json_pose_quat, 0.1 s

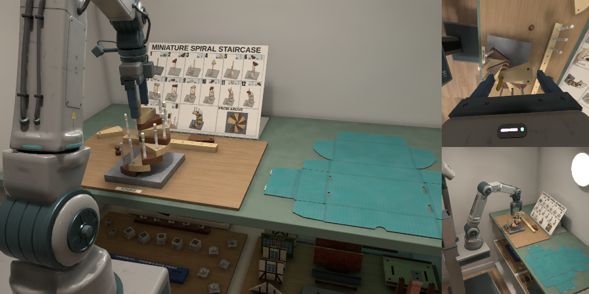R 531 69 181, 0 0 -100, 98 20 0, 94. Camera -319 -362 511, 87 22 -44, 23 -97 -3
{"arm": {"position": [0.531, 0.069, 0.181], "rotation": [0.000, -0.633, -0.774, 0.000], "gripper": 0.094}}

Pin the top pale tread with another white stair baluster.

{"arm": {"position": [0.533, 0.102, 0.183], "rotation": [0.000, -0.634, -0.774, 0.000]}}
